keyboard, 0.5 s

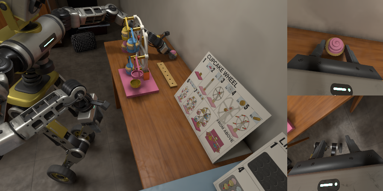R -183 629 492, 21 97 14, 0 14 -99, 64. L 201 736 1176, 74 66 15, 20 0 -98, 61. Base. Camera 768, 0 70 72, 100 0 0

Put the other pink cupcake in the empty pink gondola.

L> r22 x7
